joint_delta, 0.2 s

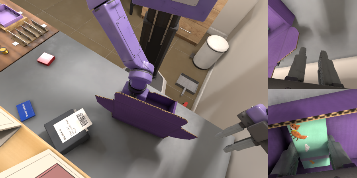R joints 108 4 37 92 -71 -45 101, 513 -52 21, 21 -2 -98, 14 99 1, 55. L joints 122 44 48 86 -39 -57 -13, 630 221 241, 30 -35 -89, 79 61 3, 26. Torso joints 785. Base. Camera 748 -55 618, -47 -1 -88, -23 97 12

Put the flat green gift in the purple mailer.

R500500500499500500500515 B500500500
